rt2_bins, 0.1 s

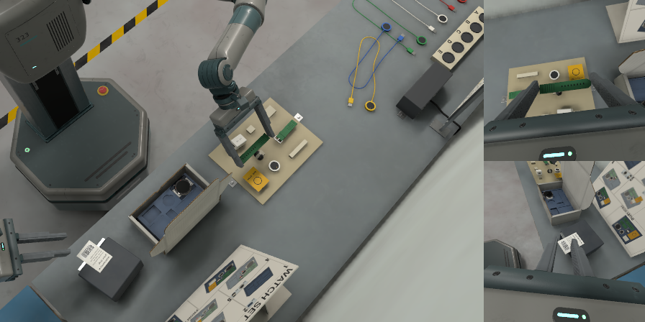R 584 -332 164, 34 66 -67, 89 -46 0, 30. L 722 207 104, 62 1 -78, 1 -100 0, 117. Base. Camera 1005 -297 1395, -20 32 -93, 72 69 8

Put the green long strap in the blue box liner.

0 128 128 128 128 128 128 196 122 110 130 128 128 128 26 128 128 128
